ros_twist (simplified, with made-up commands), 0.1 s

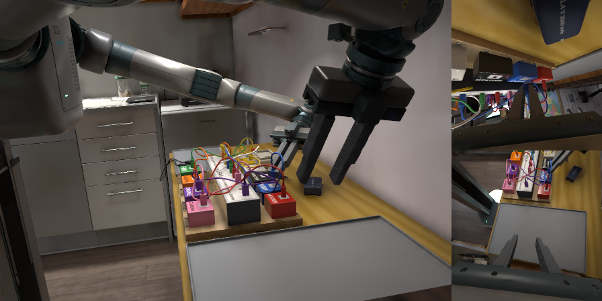R 561 -375 210, -18 39 -90, 98 4 -18, 46. L 601 -13 91, -63 -63 -44, 71 -71 0, 11. Base. Camera 334 -862 400, 16 95 -26, 98 -18 -6

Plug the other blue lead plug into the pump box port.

right_twist: {linear: {x: 0.000, y: 0.000, z: 0.000}, angular: {x: 0.00, y: 0.00, z: 0.00}}
right_gripper: {position: 0.046}
left_twist: {linear: {x: 0.008, y: 0.002, z: -0.008}, angular: {x: -0.14, y: 0.19, z: 0.00}}
left_gripper: {position: 0.000}
cmd_vel: {linear: {x: 0.000, y: 0.000}, angular: {z: 0.00}}
